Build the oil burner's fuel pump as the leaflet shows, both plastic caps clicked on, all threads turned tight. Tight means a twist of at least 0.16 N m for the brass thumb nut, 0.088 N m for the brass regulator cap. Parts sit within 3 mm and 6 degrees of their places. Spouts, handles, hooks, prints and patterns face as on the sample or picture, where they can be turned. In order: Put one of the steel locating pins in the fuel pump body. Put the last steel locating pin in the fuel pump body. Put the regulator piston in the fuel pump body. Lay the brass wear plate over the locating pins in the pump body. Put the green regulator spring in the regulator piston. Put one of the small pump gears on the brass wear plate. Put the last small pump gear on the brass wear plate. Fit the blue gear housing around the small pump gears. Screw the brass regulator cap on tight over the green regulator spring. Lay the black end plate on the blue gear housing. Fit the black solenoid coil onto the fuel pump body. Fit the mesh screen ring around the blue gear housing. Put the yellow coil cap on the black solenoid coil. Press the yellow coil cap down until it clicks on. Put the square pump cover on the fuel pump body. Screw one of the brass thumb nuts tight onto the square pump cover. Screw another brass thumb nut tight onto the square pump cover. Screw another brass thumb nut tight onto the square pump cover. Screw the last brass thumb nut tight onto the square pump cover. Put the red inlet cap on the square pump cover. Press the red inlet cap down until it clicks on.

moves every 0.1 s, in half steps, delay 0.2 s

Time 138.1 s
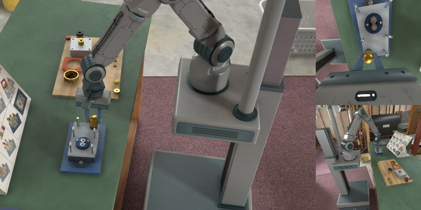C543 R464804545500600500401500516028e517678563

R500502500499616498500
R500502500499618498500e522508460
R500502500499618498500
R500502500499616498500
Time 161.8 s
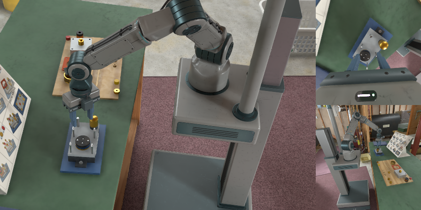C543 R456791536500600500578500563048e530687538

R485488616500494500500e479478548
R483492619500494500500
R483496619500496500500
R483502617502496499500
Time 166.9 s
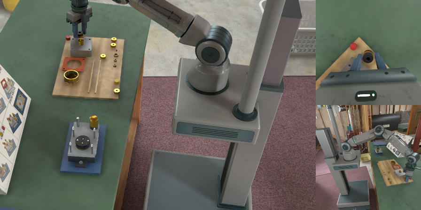C543 R434818690500600500561500579039e480720627

hold
R500502500500500500497
hold
R500502500500500500497
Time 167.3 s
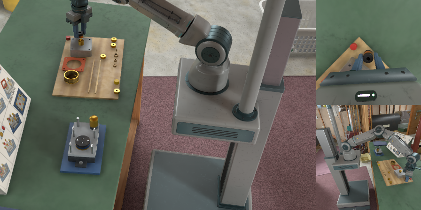C543 R434818690500600500561500579033e480720627

hold
R499500498
R499490498
R499474498
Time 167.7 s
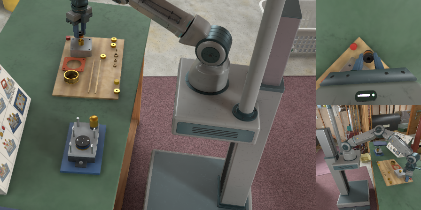C543 R434818690500600500561500579029e480720627

R503448490e507466478
R504428477
R506420451
R508424427
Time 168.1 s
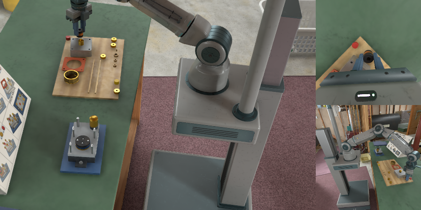C543 R434813689500600500561500579029e481717625

R512438409
R512450398
R513462395
R514468393e532448418
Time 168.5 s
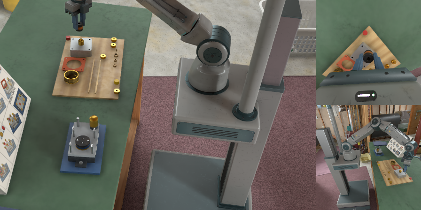C543 R435798676499600500561500579029e485703613

R514474391
R512478387
R512482387
R515486388
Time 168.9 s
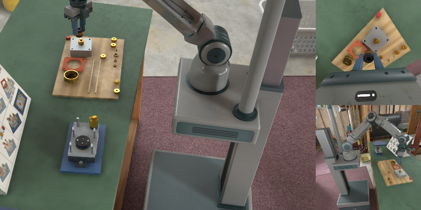C543 R438790654499600500561500579029e492692597

R515490388e542470434
R515492388
R512494387
R512496387
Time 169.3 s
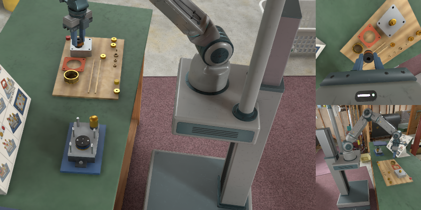C543 R441787632499600500561500579029e500684584

R512498387
R514502386e540488447
R514502386e540492447
R514504386e537494450
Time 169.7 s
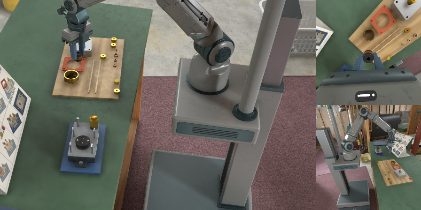C543 R443786609499600500561500579029e508680573

R514506386e536496453
R515508388
R513512389
R513514389
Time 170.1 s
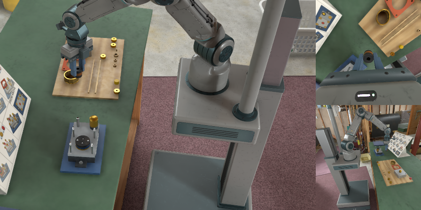C543 R446786585499600500561500579029e516679562

R513516389
R512518393e523516451
R512522409
R508522429
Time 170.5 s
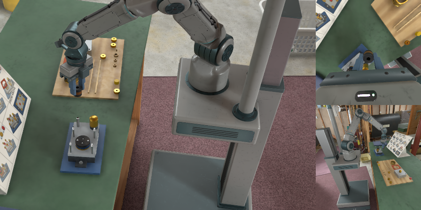C543 R448788563499600500561500579029e521681553

R506520453
R503518473
R502514487
R501510496
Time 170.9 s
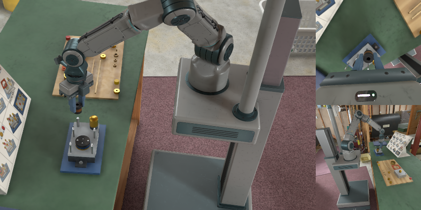C543 R450792547499600500561500579029e523684545

hold
hold
hold
R500508500502500499500
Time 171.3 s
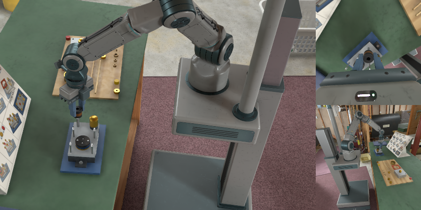C543 R451794545499600500561500579029e523685544

R501516502
R501518502
R499516503
R500520500
R500528500
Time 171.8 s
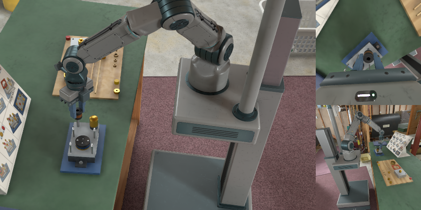C543 R451796546500600501561499579029e522687543

R501538502502500499500
R499544503
R500540500
R500528500
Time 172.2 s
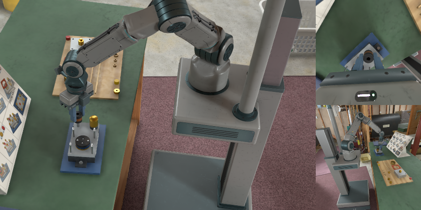C543 R451802546500600501561499579029e520689542

R500514500
hold
R500502500
hold
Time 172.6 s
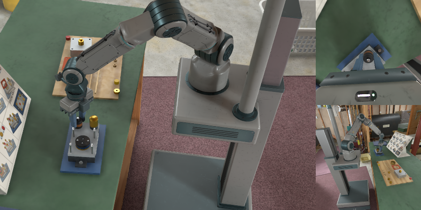C543 R451808546500600502561499579029e517692541

R500502500500500500506
hold
hold
hold
R501500502
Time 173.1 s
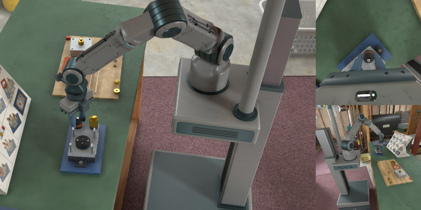C543 R450808546500600502561499579035e517692541

R501488502
R500474500
R500456500
R499446504500498500500e526472512
R495454527500492500500e516474520
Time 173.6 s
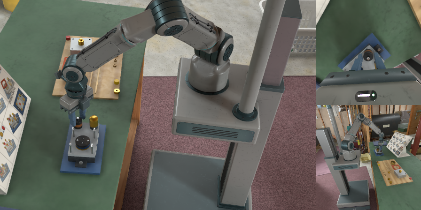C543 R450804546500600502561499579035e518691542

R489470551498488501537e499478532
R481486583499484498500e480480545
R478496604499480498500e468484552
R478504614500478500500e461488557
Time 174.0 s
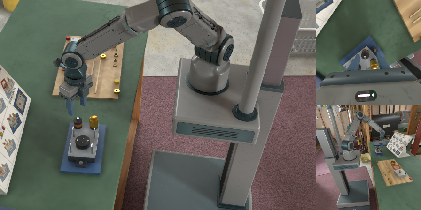C543 R449796550499600501557499582050e521686546

R475510618498478501500e459494557
R474512616500478500500
R474516616500478500500
R475518613500478500500
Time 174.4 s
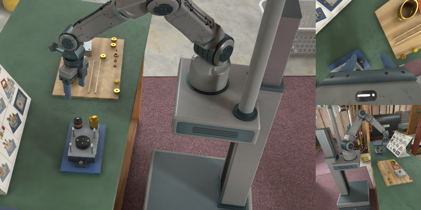C543 R444796576500600500543500590072e513684557

R476520615500478500500
R475524613500478500500
R476526609500478500500
R481528594500480500500
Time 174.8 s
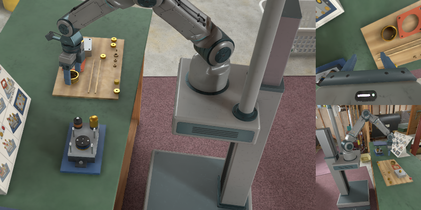C543 R439799599500600500528500596072e503686569

R484524574501484502500e470520541
R490522548501490502500
R493518532500494500500
R497514516500496500500
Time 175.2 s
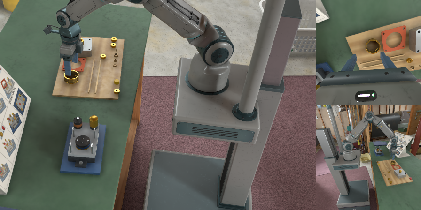C543 R436804615501600500516500599072e495690581

R498510507
hold
hold
hold
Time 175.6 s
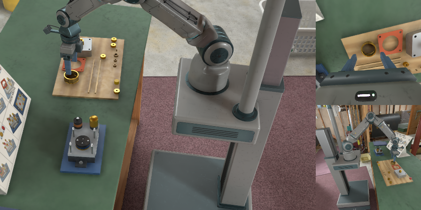C543 R435806620500600500513500599072e492692584

R498512501
R497526503
R495546504
R497554503
R499548503
